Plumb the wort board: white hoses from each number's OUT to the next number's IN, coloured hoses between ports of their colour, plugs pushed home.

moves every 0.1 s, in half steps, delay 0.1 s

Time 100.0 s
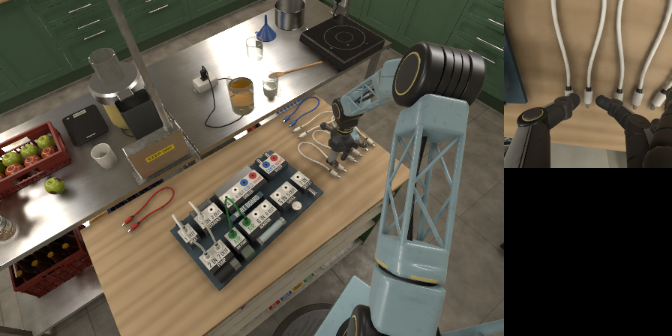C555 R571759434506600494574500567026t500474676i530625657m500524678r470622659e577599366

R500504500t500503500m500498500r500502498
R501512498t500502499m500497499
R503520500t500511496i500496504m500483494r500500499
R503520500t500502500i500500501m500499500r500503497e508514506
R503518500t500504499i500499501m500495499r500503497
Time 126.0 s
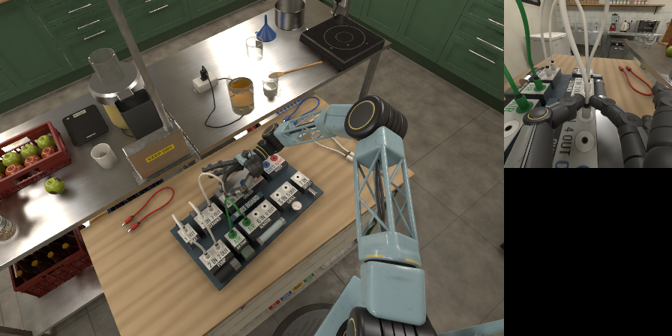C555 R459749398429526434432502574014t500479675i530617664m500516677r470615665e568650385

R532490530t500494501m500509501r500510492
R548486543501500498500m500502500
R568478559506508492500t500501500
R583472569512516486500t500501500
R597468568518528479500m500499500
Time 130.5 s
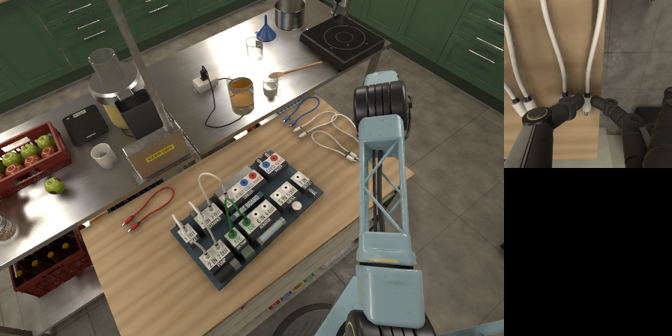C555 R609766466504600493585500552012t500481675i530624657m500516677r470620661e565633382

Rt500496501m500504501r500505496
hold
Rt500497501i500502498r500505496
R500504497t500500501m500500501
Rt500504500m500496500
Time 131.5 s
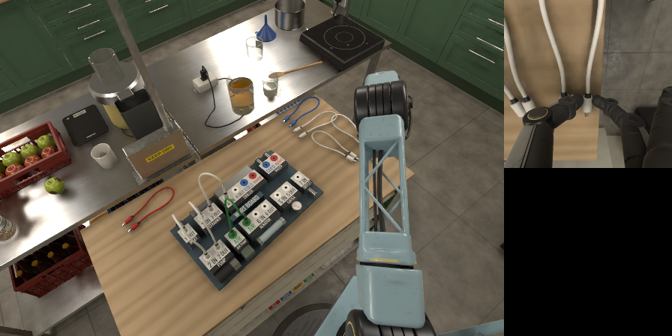C555 R609766466504600493585500552012t500481676i530622660m500516678r470624657e566633382

Rt500532482i500493505m500454469r500493506
Rt500531483i500493506m500455471r500492506
Ri500492506m500455471r500492506
Rt500530484i500492505r500492506
R500500500i500493505r500492505
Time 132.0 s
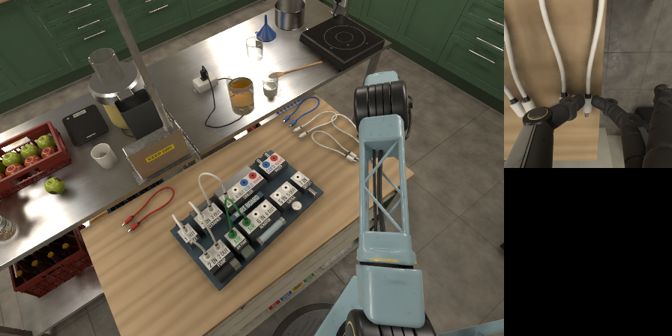C555 R609766466504600493585500552008t500483675i530612667m500515677r470614665e566633382

R500490500i500494504r500492505
R500476500i500493504r500492505
R500452500i500497502r500492505
R499434502500498500500i500498501r500492504
R499408510500492500500i500498501r500495502
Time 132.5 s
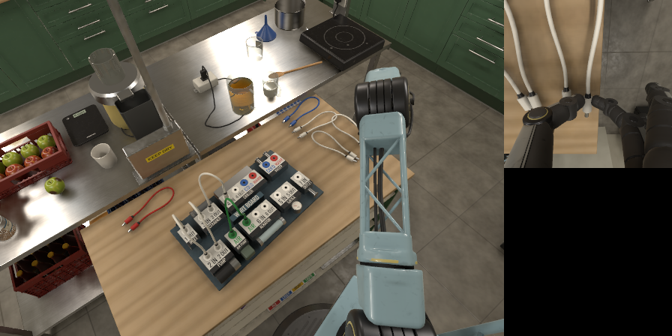C555 R609758466504600493585500553008t500483675i530604673m500515677r470601674e565628381

R500388518498484499500i500499500r500497501
R500374528498476499500i500499500r500496501
R498374537499472502500i500498501
R499374541499470502500i500496502r500497501
R501372543500468500500
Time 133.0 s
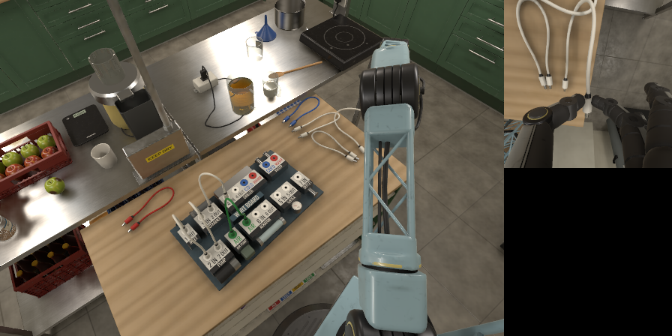C555 R609731473506600494574500567008t500483675i530601674m500515677r470595676e565618377

R498372540500468500500
R496372539500468500500
R498374540498468499500i500498501
R495374540498470499500
R480380533499470502500
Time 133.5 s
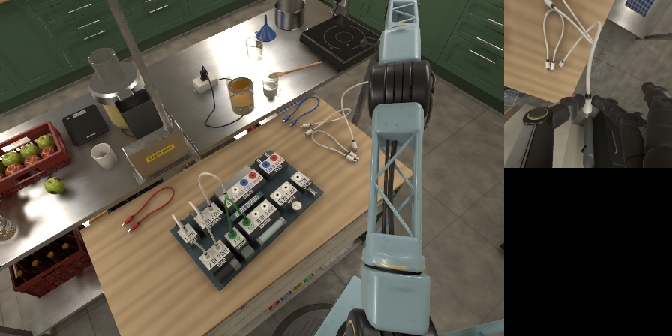C555 R608695484509600495550500587008t500483675i530597676m500515677r470595676e569617376

R464386522499472502500
R444404508500476500500
R424424497500482500500
R412448484500488500500
R410466477500494500500
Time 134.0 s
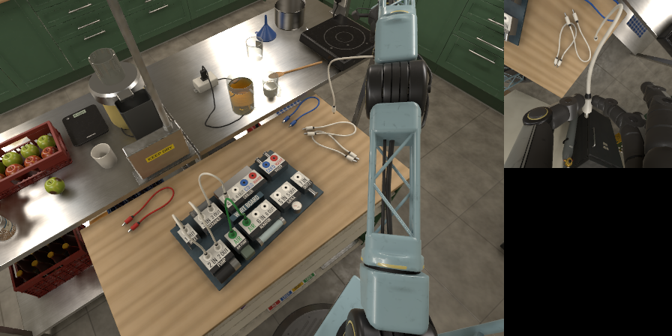C555 R593672486509600497533500595008t500483675i530597676m500515677r470595676e563611375

R408480470
R406488466
R407492464
R406492466
R408492467499498502500
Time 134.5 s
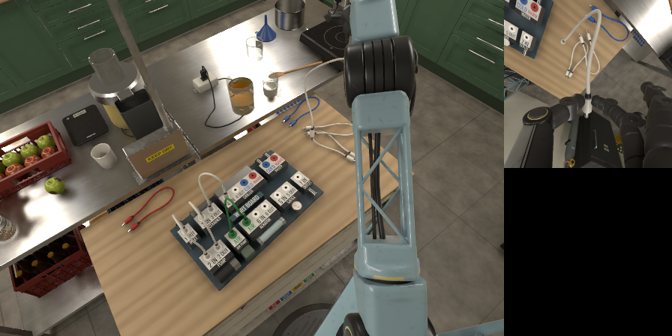C555 R570669478509600497532499595008t500483675i530597676m500515677r470595676e547592365

R410494467
R427494472
R447496479
R472498490
hold
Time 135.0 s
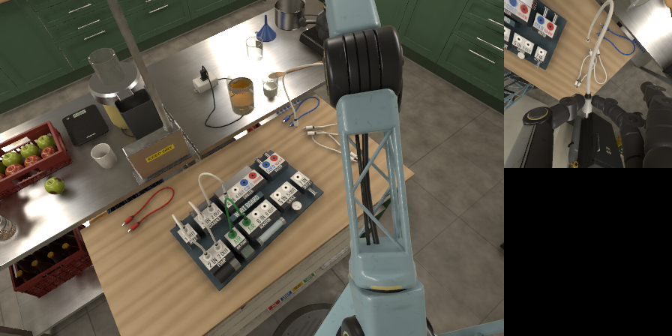C555 R553668472509600497531500595008t500483675i530597676m500515677r470595676e538585359

R500498500
hold
hold
hold
hold
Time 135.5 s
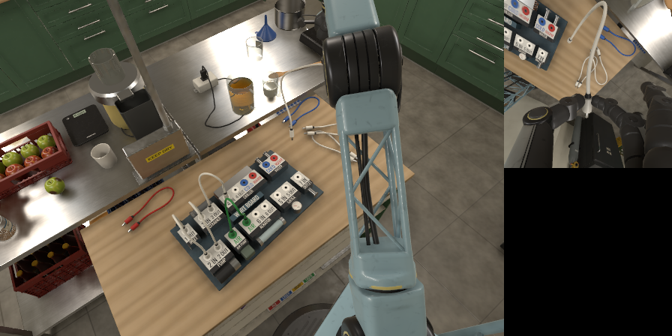C555 R553668472509600497531500595008t500483675i530597676m500515677r470595676e538585359

hold
hold
hold
hold
hold
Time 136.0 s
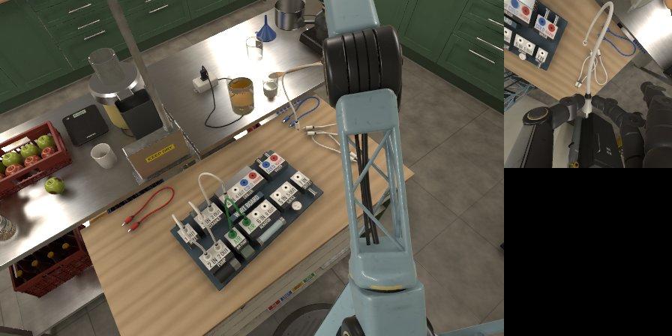C555 R553668472509600497531500595008t500483675i530597676m500515677r470595676e538585359

hold
hold
hold
hold
hold
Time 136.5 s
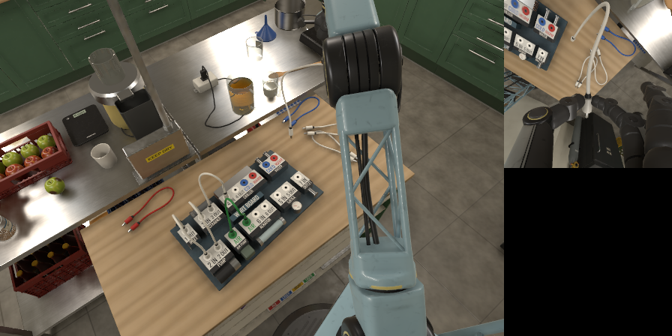C555 R553668472509600497531500595008t500483675i530597676m500515677r470595676e538585359

hold
hold
hold
hold
hold
